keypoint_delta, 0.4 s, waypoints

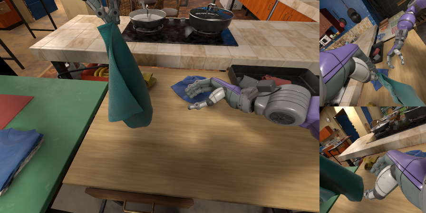R 96 309 306, -87 49 0, 0 0 100, 50, tips 15 14 125, 21 79 125, 4 80 125, -13 80 122. L -99 93 322, 23 97 6, -94 24 -26, 0, tips 15 -40 125, 21 -55 127, 5 -46 124, -13 -47 122. Base. Head 0 49. Camera 1305, 0 75 66, 100 0 0

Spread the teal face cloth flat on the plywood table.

R461517489483461494482461503t500500500i500500500m500500500 L500500500t502475489i498517493m500503498r500500500 B500500500 E500500
